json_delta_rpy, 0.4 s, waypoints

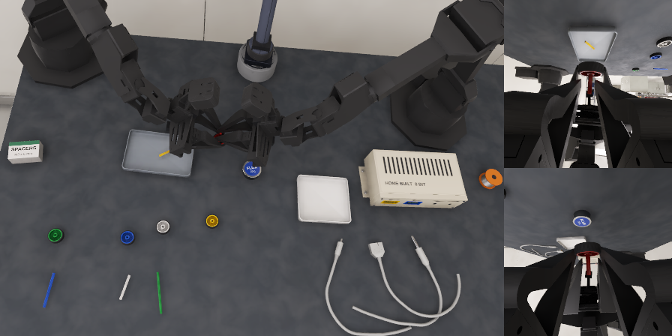R 293 -63 118, -3 77 -64, -100 -5 -2, 29. L 291 -61 132, -3 -84 -54, 100 -3 0, 16. Camera 695 -54 844, -43 8 -90, -11 98 14

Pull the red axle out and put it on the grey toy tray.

{"right": {"position": {"x": -0.5, "y": 0.3, "z": 0.0}, "rotation": {"roll": 0.0, "pitch": 0.0, "yaw": 0.1}, "grip": 0.28}, "left": {"position": {"x": 1.2, "y": -1.2, "z": 0.2}, "rotation": {"roll": 0.0, "pitch": -0.3, "yaw": 0.1}, "grip": 0.00}}
